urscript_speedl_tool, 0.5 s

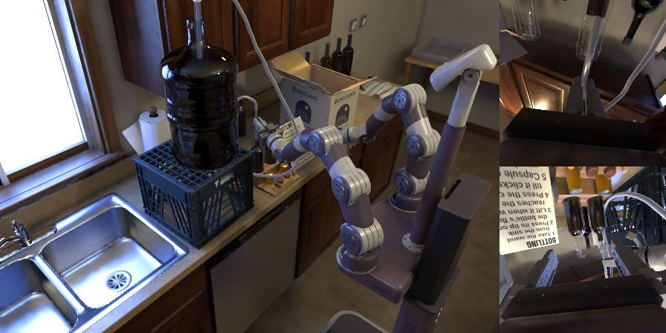R 268 886 1449, -90 33 27, -29 0 -96, 94. L 27 786 1448, -48 -18 86, -87 0 -49, 9. Base. Camera 2012, -1 57 82, 100 1 0

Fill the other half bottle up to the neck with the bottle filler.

speedl(in_tool([0.000, 0.000, 0.000, 0.00, 0.00, 0.00]), a=5) # right
rq_move(0) # right
speedl(in_tool([-0.021, 0.000, 0.004, 0.00, 0.00, 0.00]), a=5) # left
rq_move(255) # left
set_base([0.000, 0.000, 0.000])
